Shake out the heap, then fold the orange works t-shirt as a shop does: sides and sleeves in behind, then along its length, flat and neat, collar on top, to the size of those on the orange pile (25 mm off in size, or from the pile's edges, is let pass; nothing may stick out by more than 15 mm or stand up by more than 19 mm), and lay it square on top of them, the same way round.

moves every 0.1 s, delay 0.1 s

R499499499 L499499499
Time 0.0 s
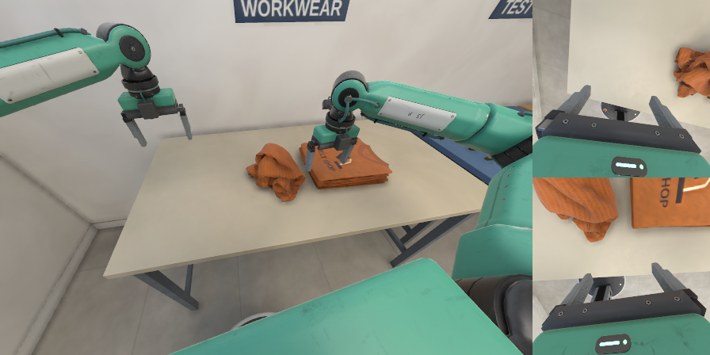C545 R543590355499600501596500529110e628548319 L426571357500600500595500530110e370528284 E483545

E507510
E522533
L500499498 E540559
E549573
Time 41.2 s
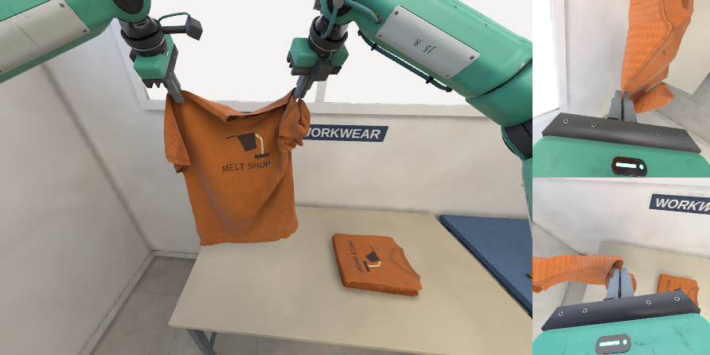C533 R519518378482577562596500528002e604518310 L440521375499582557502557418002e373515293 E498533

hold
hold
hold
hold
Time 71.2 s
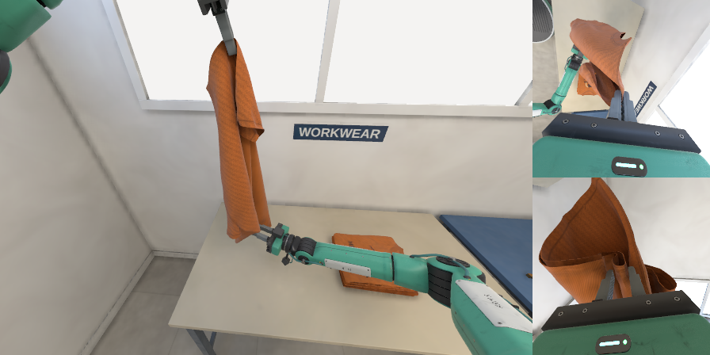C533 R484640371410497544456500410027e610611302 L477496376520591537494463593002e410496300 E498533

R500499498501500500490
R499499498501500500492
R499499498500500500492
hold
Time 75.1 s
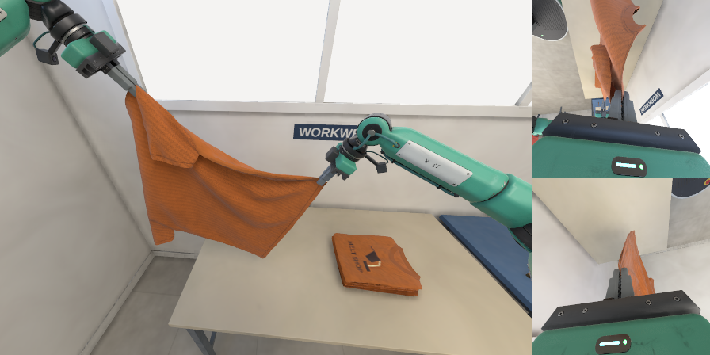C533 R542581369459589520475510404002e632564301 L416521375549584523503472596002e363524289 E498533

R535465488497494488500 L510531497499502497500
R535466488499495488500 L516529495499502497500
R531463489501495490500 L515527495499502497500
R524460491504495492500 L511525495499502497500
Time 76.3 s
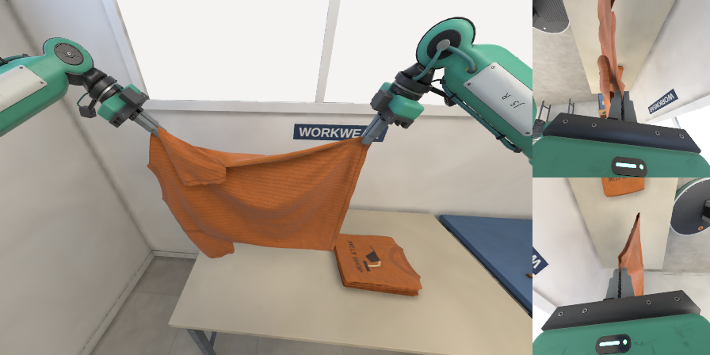C533 R563545362476593527492526404002e634545296 L422545373558579517507474596002e355540287 E498533

hold
hold
L501499497
R501499498
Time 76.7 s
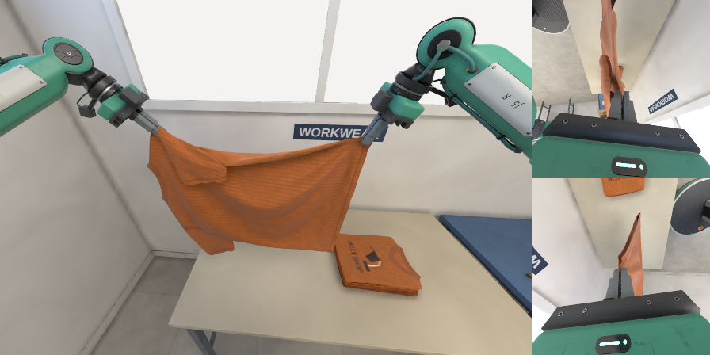C533 R563545362476593527492526404002e634545296 L422545373558579517507474596002e355539287 E498533

L501499498
hold
hold
hold
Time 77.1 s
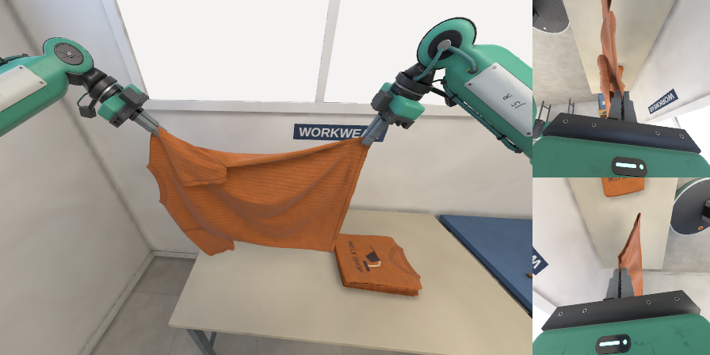C533 R563545362476593527492526404002e634545296 L423545373558579517507474596002e355540287 E498533

hold
hold
hold
hold
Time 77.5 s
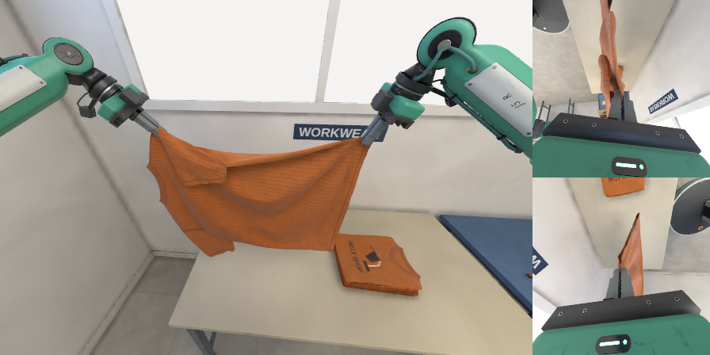C533 R563545362476593527492526404002e634545296 L423545373558579517507474596002e355540287 E498533

hold
B497502497
B487508488
B475518476
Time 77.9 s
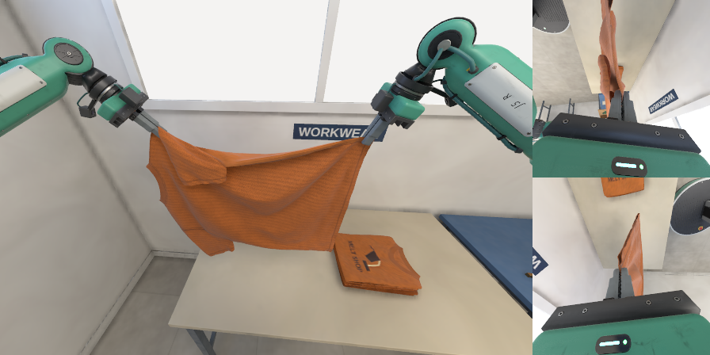C533 R563545361476593526492525404002e634545296 L423545373558579517507474596002e355539286 E498533

B466524468
B464525467
B469521473
L499500501 B483512485
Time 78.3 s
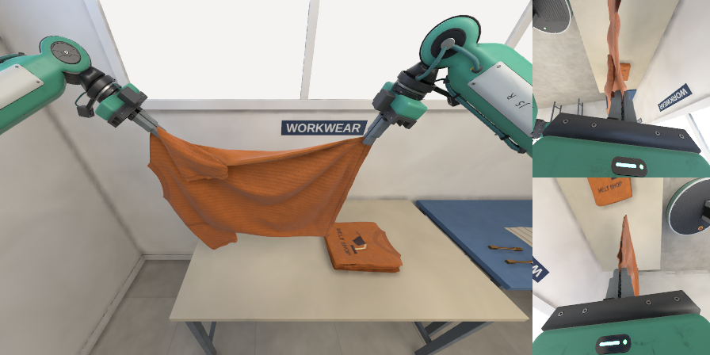C533 R563544361476593527492526404002e635545299 L423544372558579517507474596002e355540287 E498533

hold
hold
hold
hold
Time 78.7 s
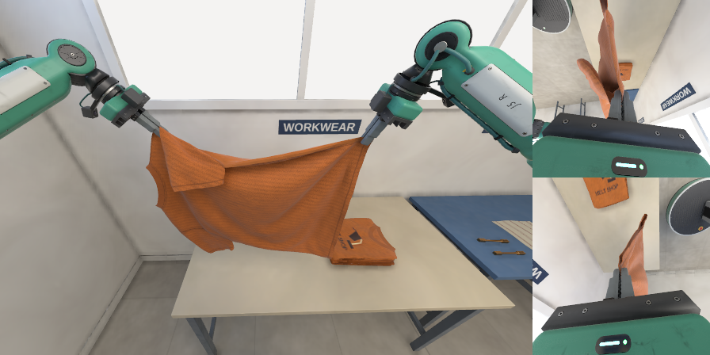C533 R563546363476594526492525404002e634545296 L423546374558579516507475597002e356539287 E498533

hold
hold
hold
hold
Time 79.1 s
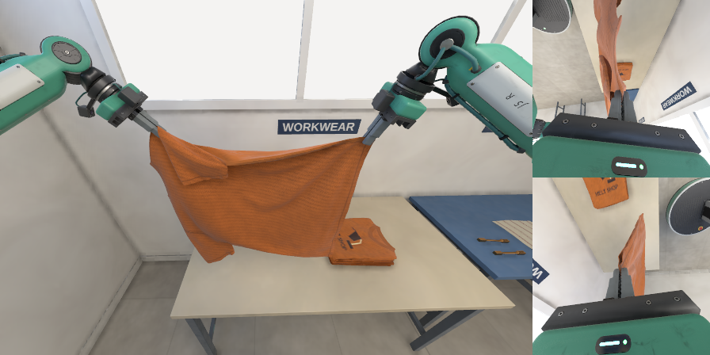C533 R563544361476593527492526404002e635545297 L423544373558579517507474596002e355540287 E498533

hold
hold
R502499491499500500500 L501498489499500501500
R502497482499499500500 L500497478498499501500
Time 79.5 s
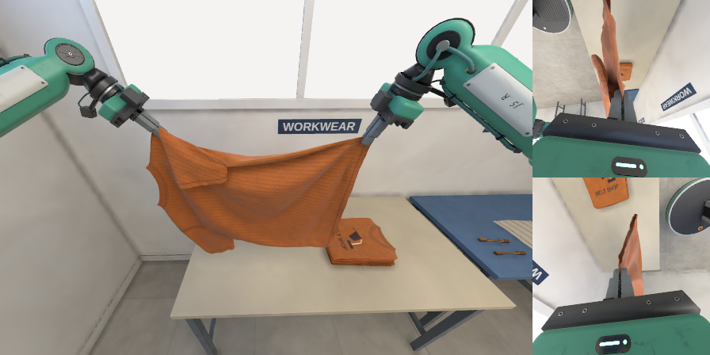C533 R563545362476594526492525403002e634545295 L423545373558580516507475597002e355539286 E498533

R502497476498499499500 L499497469497498501500
R502498474496498499500 L500498465496498501500
R502500475495498499500 L500500465495499502500
R503500476495498499500e506495491 L501501466495499502500
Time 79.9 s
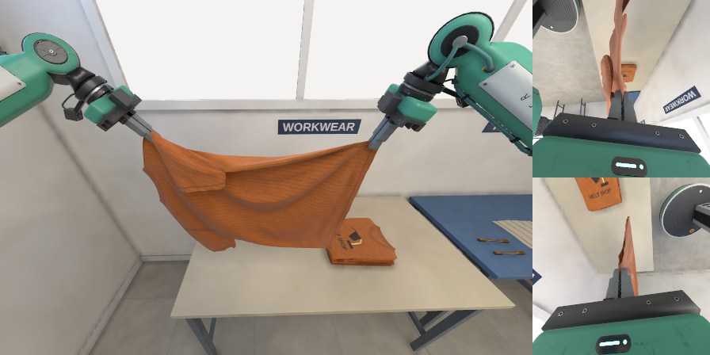C533 R564545353477595522494521402002e636545294 L423545362557581515505479598002e352540282 E498533

R504500475495498499500e507491488 L501500466495498502500
R504499473495498500500e507493488 L501499463495498501500
R503499472495498500500 L500498462495498501500
R503499473496498499500 L500499463495498502500
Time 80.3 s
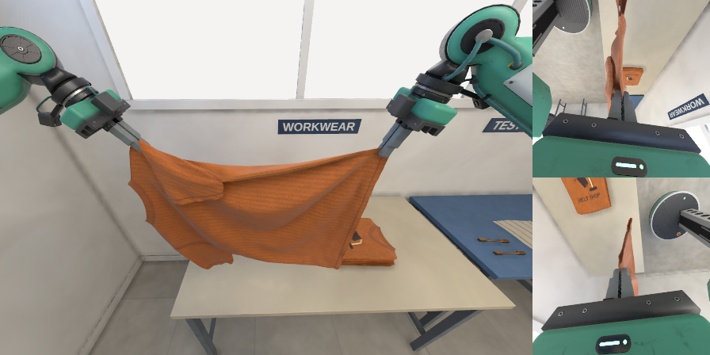C533 R565545343477596515497514401002e640543288 L423545348555583510503486599002e347541274 E498533

R503499474496498499500 L500499465495498502500e493498484
R503500474495499499500 L501500465495499502500
R503500474495498499500 L501499465495499502500
R503499474495498499500e505495490 L501499464495498501500
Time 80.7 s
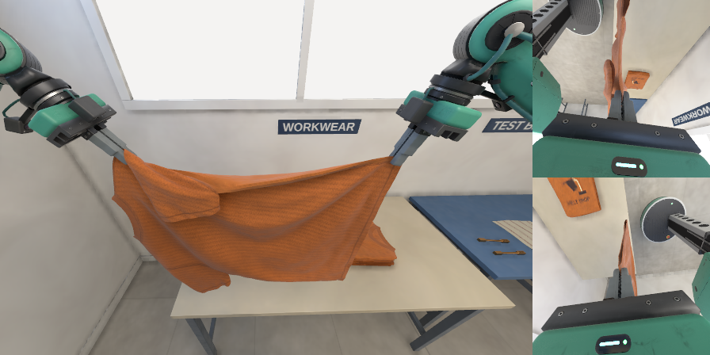C533 R566545333478597508499508400002e642543285 L423545334552585506500492600002e344541267 E498533

R503499474495498499500e506492487 L501499464496498501500
R503499474495498499500e505494489 L500499464496498502500
R503499479 L500499471496499502500
R502499486498499500500 L500499481497499501500
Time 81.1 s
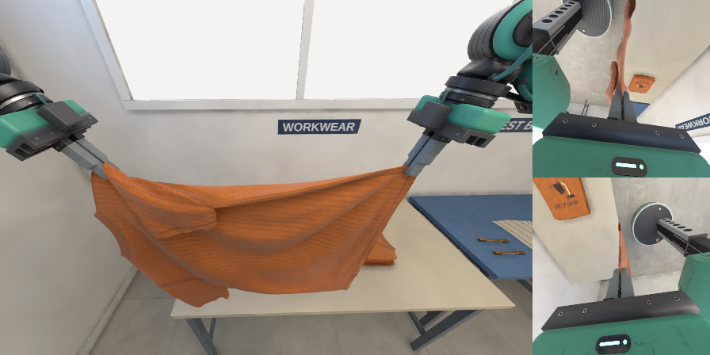C533 R567545323479598501502502400002e645541280 L424545319550587503497498600002e341543260 E498533

R501500493 L500500491498500500500
R501500498499500500500
R500499499499500500500
hold
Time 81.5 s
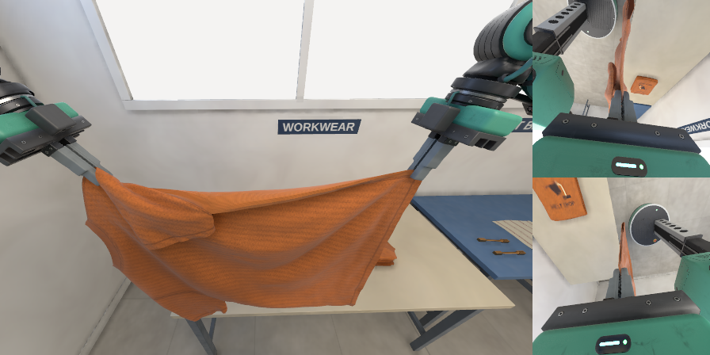C533 R567545321479598500503500400002e645541279 L424545316550587501497500600002e340543258 E498533

R500499497
R501502497 L501501497
R501507498e499507501 L501506498e501507501
R501513499e499514502 L500513499e501514502
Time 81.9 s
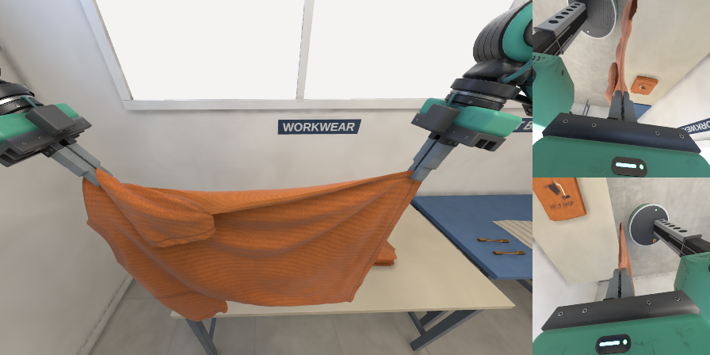C533 R567546320479598499503500400002e645541279 L424546316550587501497500600002e340543258 E498533

R500518499e499519502 L500518499e501519502
R500522499e500522501 L500523499e500521501
R500525499e500524500 L500526498e500523500
R500524498e500524501 L500524498e500523501
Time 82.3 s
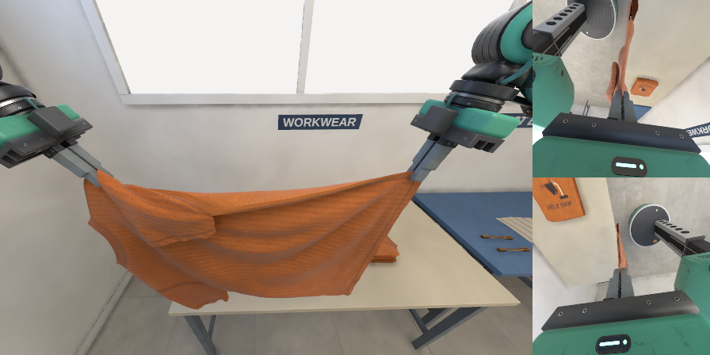C533 R567547320479598499503500400002e645540279 L424547316550587501497500600002e340543258 E498533

R500522498e500522501 L500521498e500522501
R501519498e499520501 L500518499e501519502
R501519499e499521501 L500519499e501520502
R501522499e499523502 L500522499e501523502
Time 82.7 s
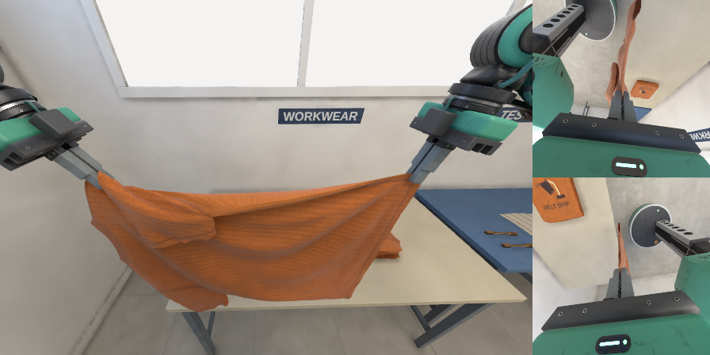C533 R567547320479598499503500400002e646541279 L424547316550587501497500600002e340543257 E498533

R500521499e499522502 L500521499e501522502
R500521498e499523502 L500522498e501522502
R500521498e499522502 L500521498e501522502
R500521498e499522501 L500521498e500522502
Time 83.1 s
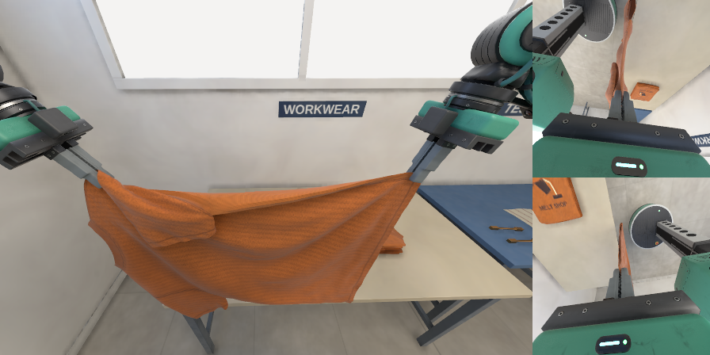C533 R567547320479598499503500400002e646541279 L424547316550587501497500600002e340543257 E498533

R500521499e499522501 L500520499e501521502
R501521499e499523502 L500521499e501522502
R501522499e499523502 L500522499e501522502
R500522498e500523501 L500523498e500523501
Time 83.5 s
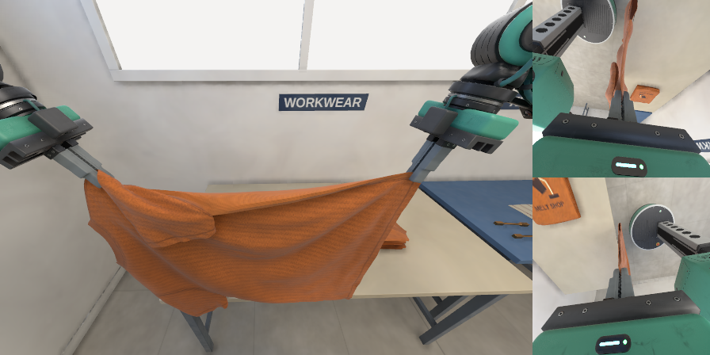C533 R567547321479598499503500400002e646541279 L424547316550587501497500600002e340543258 E498533

R500520498e499521501 L500520498e501521502
R500519498e499521501 L500519498e501521502
R500518499e498521502 L500518499e501521503
R500514499e498518503 L500514499e502518504
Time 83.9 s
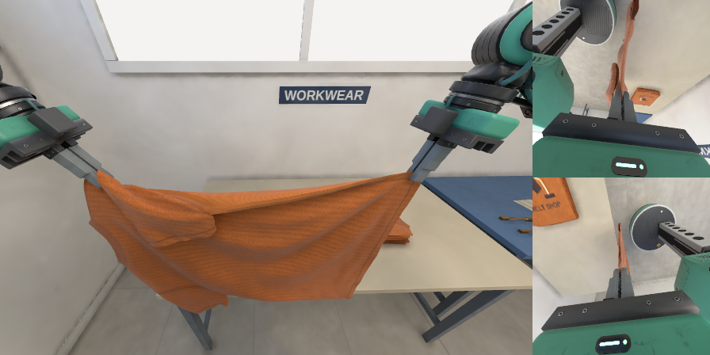C533 R567546321479598499503500400002e646540279 L424546316550587501497500600002e340543258 E498533

R501509499e499512502 L500509499e501511502
Le501504502
hold
R500500498
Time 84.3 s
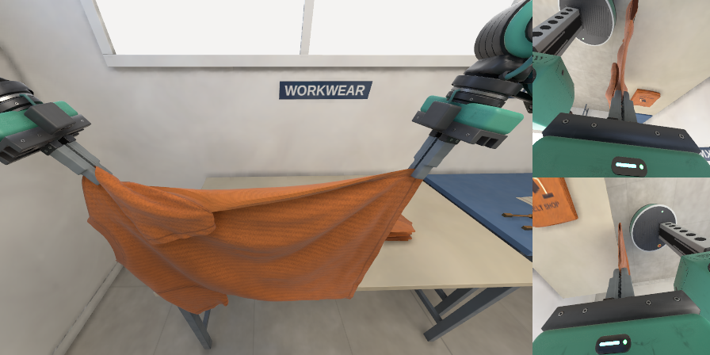C533 R567545321479598499503500400002e645541279 L424545316550587501497500600002e340543258 E498533

hold
hold
E501503
E502520
E504546
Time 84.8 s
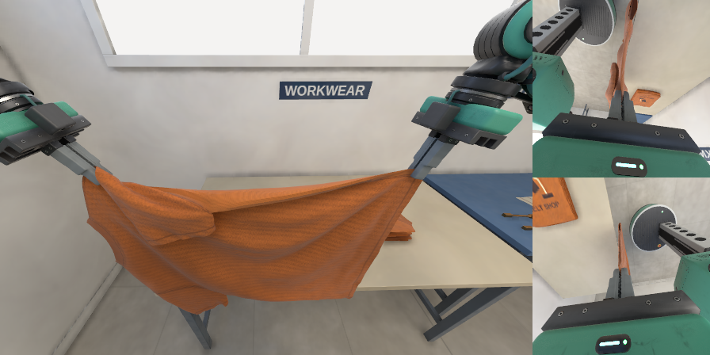C533 R567545321479598499503500400002e645541279 L424545316550587501497500600002e340543258 E498533

E506569
E507575
E505557
hold
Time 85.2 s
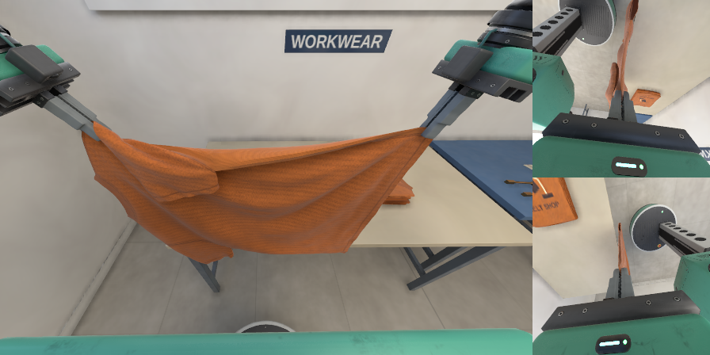C546 R569540322479598500501500400002e646536279 L425540320550587500499500600002e341538263 E499546

hold
hold
hold
hold
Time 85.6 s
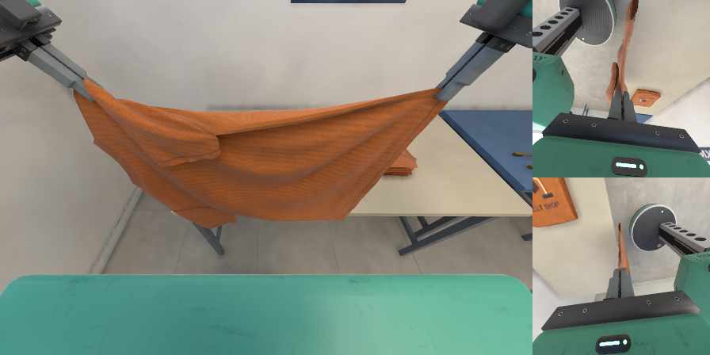C552 R570538323479598500500500400002e647534279 L426538322550587500500500600002e341536266 E500553

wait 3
R500501498 L500501498
R500508498 L500508498
R500518498 L500518498500500501500
R500529498500500499500 L500529498500499502500
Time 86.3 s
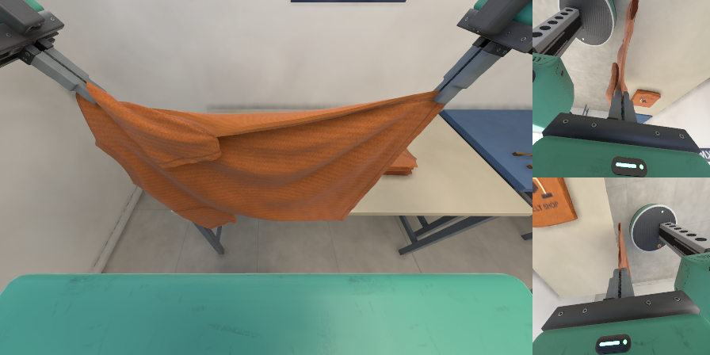C553 R570540323479598500500500400002e647534279 L426540322550587500500500600002e341537266 E500553

R500537498 L500537498500499502500
R500540498 L500540498500500502500
R500540498500500499500 L500540498500500502500
R500541498e506511490 L499541499500500503500
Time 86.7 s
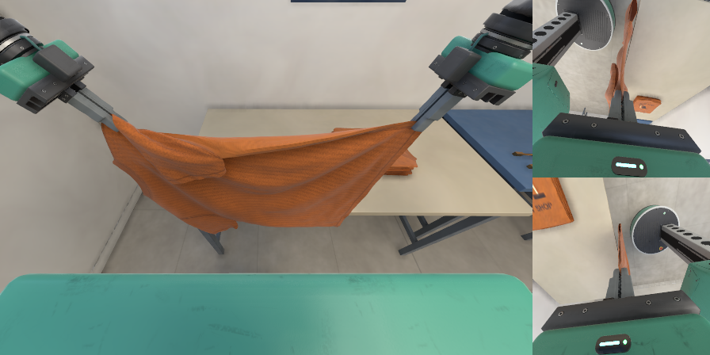C553 R569556322480598500500500400002e650540276 L426556322547588500500500600002e339542262 E500553

R499540498 L499540499500500503500
R500540498500500499500 L499540499500500503500
R500541498 L500541499
R500540499 L500540499500500502500
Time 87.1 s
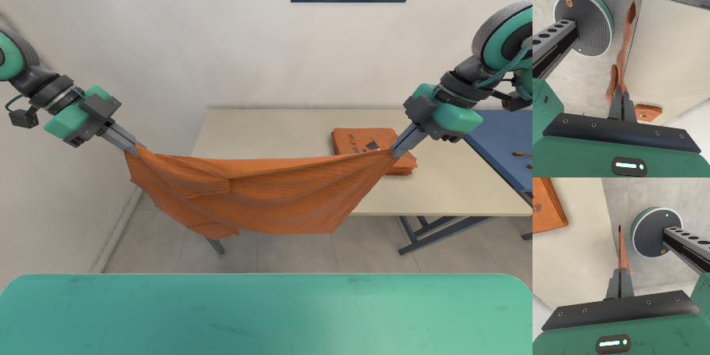C552 R569573322482598500500500400002e652546272 L426573322544590500500500600002e337547259 E500553

R501540499501500499500 L499540499500499502500
R501540500502500499500 L500539500502499502500
R500540502503500500500 L500540501503500501500e499506496
R500539503503500501500 L500540503503500500500e499504497
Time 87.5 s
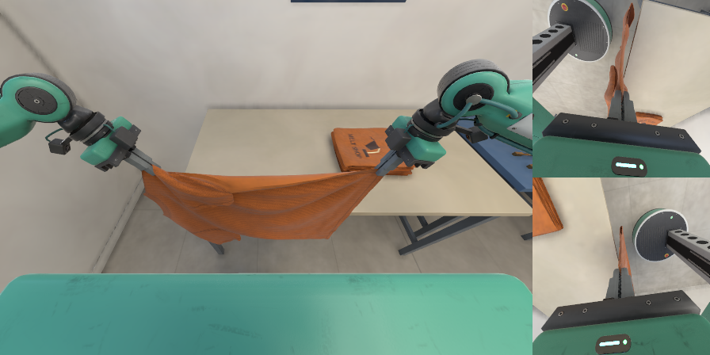C553 R569591323483599501500501400002e653551269 L426591322542591502499499600002e337550257 E500553

R500539505503500500500 L499540506503500500500
R500539506503500500500 L500539507503500500500
R500540508503500500500 L500539508503500500500
R500539510504500500500 L500539510503499500500
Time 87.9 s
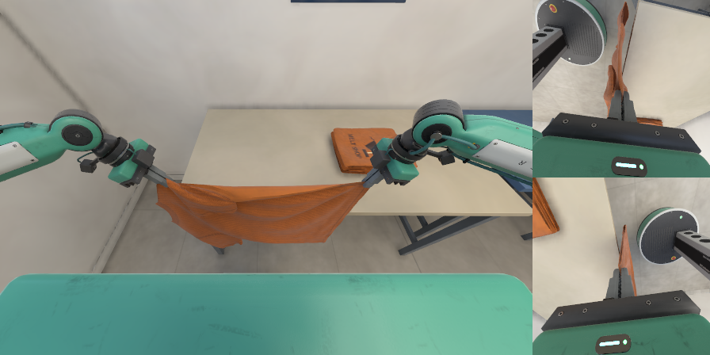C553 R569608325483598505500505400002e654556268 L426608325542591505500495600002e336553257 E500553

R500538513504500500500e498508506 L500538513504499500500
R500535518505500500500e497506509 L500535518504500500500
R500532523505500500500 L500532523505500500500
R500528528505500500500 L500528528505500500500
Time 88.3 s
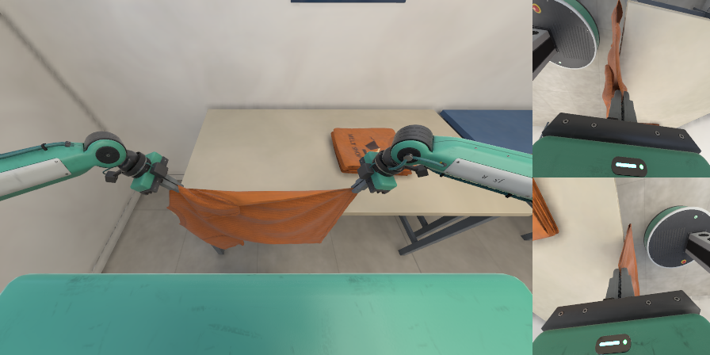C552 R569623332483598511500511401002e653559270 L426623331542590510499490599002e337556261 E500553

R500525531504500500500 L500524531505500500500e508502525
R500522533504500500500 L500521534504500500500e510504527
R500519535505500500500 L500519536505499501500e510505526
R500515538505500500500 L500516538505499501500e511507526
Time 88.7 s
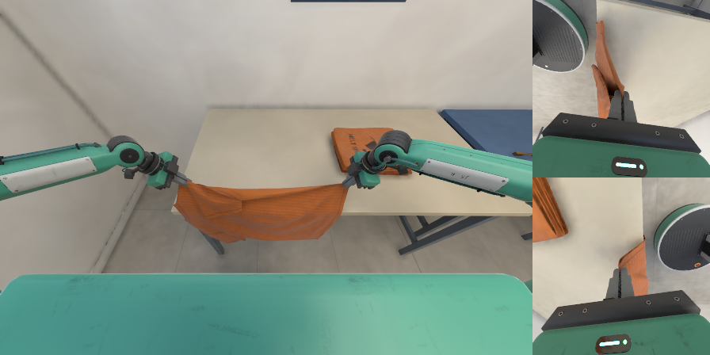C553 R569634345483597516501516401002e650564277 L426634345542589515500484599002e341558270 E500553

R500513538505500500500 L500513539505500500500e513507527
R500511539505500500500 L500511539504500500500e514508527
R500509540504500500500 L500508540504500500500e515506527
R500508541504500500500 L500507540504499500500e516506527
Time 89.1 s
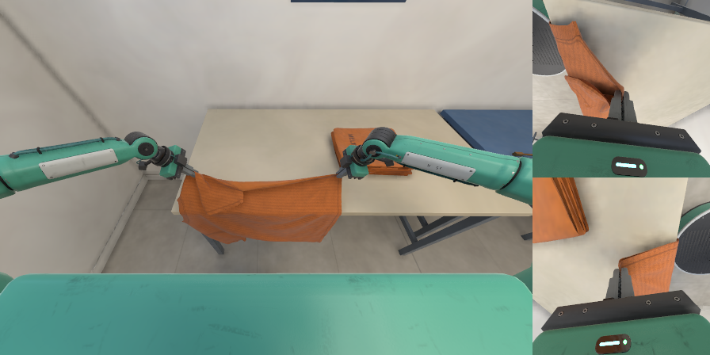C553 R569640362483596522501522402002e645567286 L426640361542589520500478598002e346561281 E500553

R500506540504500500500 L500506540504499500500e516507525
R500505540504500500500 L500506540504500500500e518508526
R500504541504500500500 L500504541504500500500e518508524
R500505541504500500500 L500504541504500500500e520508525
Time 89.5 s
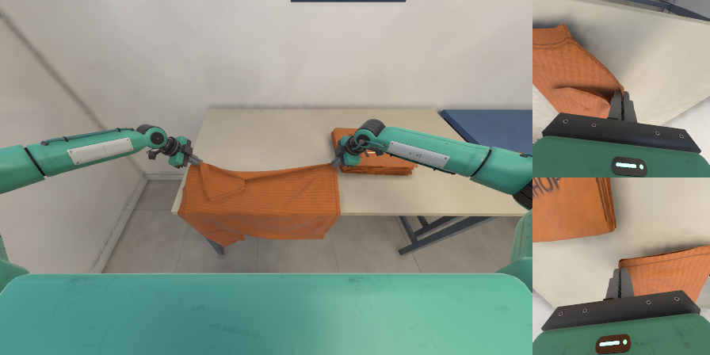C553 R569643379483595526501526404002e638569294 L425643378542587524500474597002e352564291 E500553

R500504541504500500500 L500503541504500500500
R500503540503500500500 L500502541
R500502540503500500500 L500502541503499501500
R500501541503500500500 L500501541504499501500
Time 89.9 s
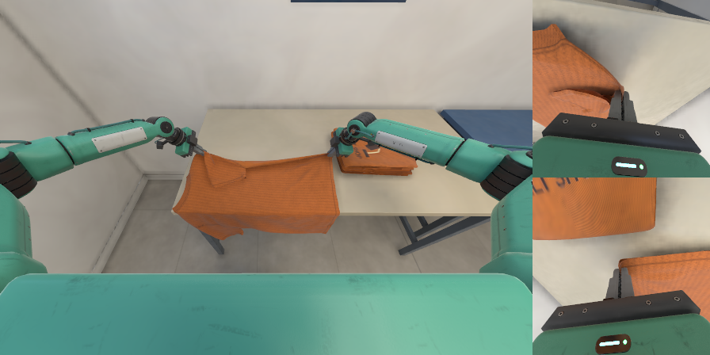C553 R569645396482594529501530405002e630572303 L425645395543586527500470595002e360567301 E500553

R500501540503500500500 L500501539
R500500532503500500500 L500499532503500500500e524507520
R499499521 L500499522e519503516
R500498510 L500498510e511504508
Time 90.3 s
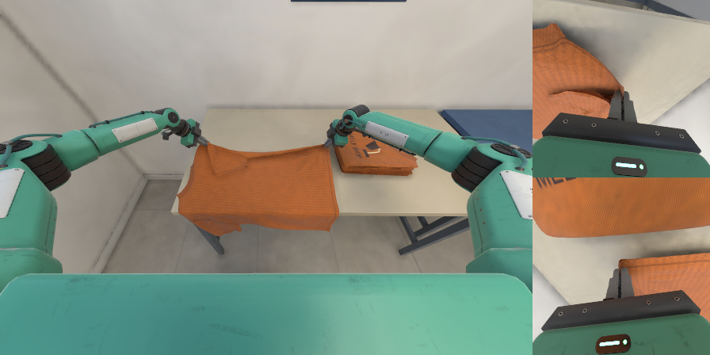C553 R569646411482593532501533406002e621574311 L425646410542586530500467594002e370571309 E500553

Le506503504
R500498499501500500500
hold
hold
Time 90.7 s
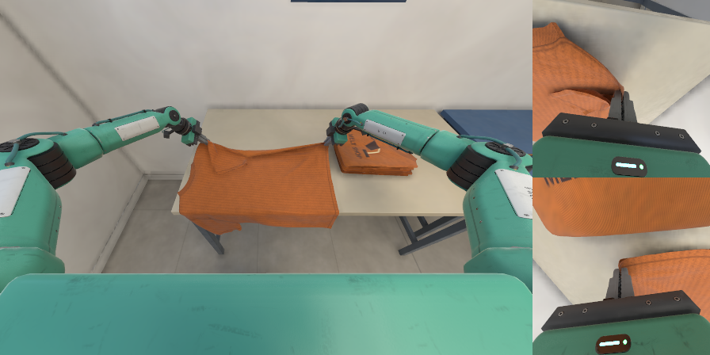C553 R569646413482593533501534406002e619575312 L425646412542585531500466594002e372571311 E500553

hold
L500499500
R500499500 L500499500
hold
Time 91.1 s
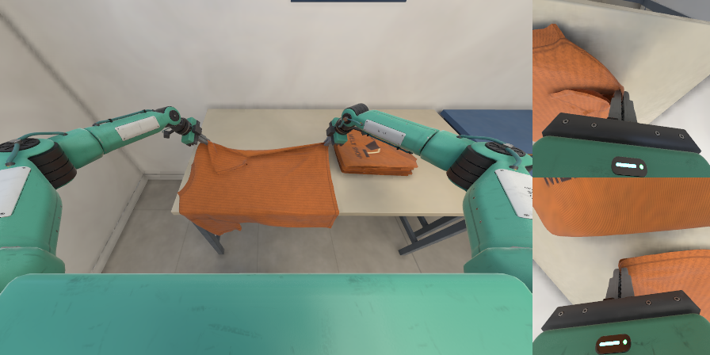C553 R569646413482593533501534406002e619575312 L425646412542585531499466594002e372571311 E500553

hold
L500499499
hold
B501500500
B507500500
R500499499 B516500500
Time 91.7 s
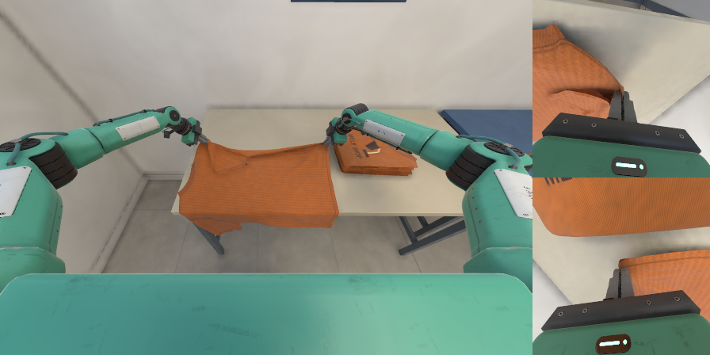C553 R569646413482593533501534406002e619575313 L425646412542585531499466594002e372571311 E500553

B527500500
B535500501
B542500501
B547500501
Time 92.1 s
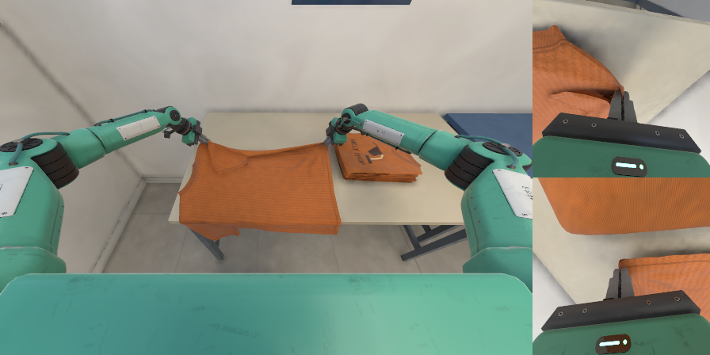C553 R569646413482593533501534406002e618575311 L425646413542586531499467594002e373572310 E500553

B551500500
B552500500
R500499499 B551500501
B550500501
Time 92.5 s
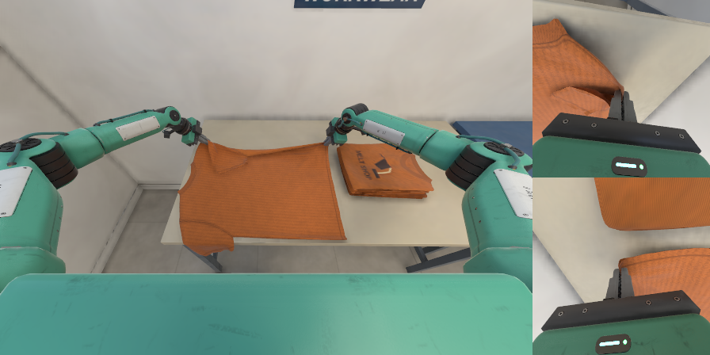C553 R569646413482593533501534406002e619575310 L425646412542586531500467594002e372571308 E500553

B546500501
B541500500
R500498498501500500500 B534500500
B525500500
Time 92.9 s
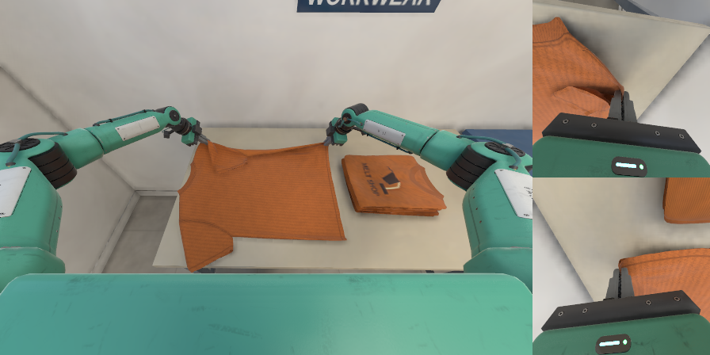C553 R569646412482593533501534406002e619575310 L425646412542586531500467594002e372571308 E500553

B515500500
hold
hold
hold
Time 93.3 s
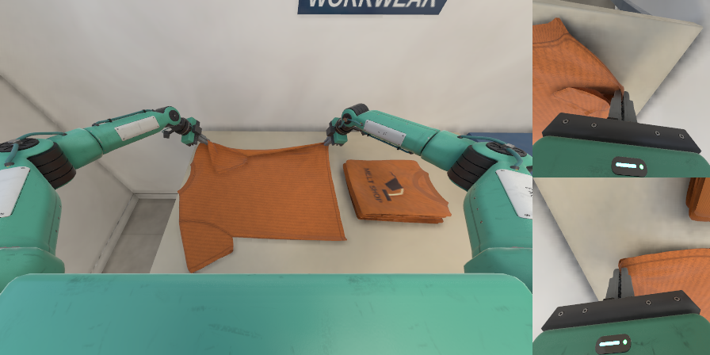C553 R569646412482593533501534406002e619574311 L425646412542586531500467594002e372571310 E500553

hold
hold
R500503503 L500503502499500500500
R500505505 L501505504
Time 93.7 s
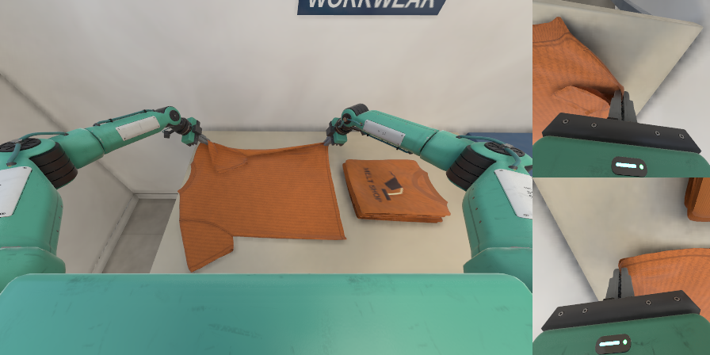C553 R569646413482593533501534406002e619575312 L425646412542586531499467594002e372571311 E500553

R501508509500500499500 L501508506499500500500
R501511512499501499500 L501511509499500500500
R501513514499501499500 L501512510499500500500
R501513513 L502512510499500500500
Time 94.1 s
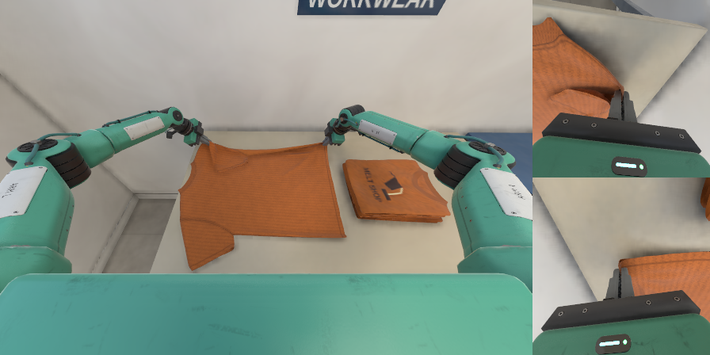C553 R569651418483593532500533406002e614577315 L425650416542586529500469595002e377574314 E500553

R501513513500500498500 L501512510499500500500
R500513513 L502512510499500500500
R500512513499501499500 L502512510498500500500
R501512512499501499500 L501512510
